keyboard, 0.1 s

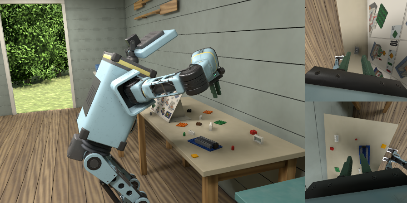R 317 292 1333, 30 95 10, -71 29 -64, 24. L -42 545 2116, 0 100 1, 100 0 2, 33. Base. Camera 615, -1 23 97, 100 4 0

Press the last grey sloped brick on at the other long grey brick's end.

L> f10 q1
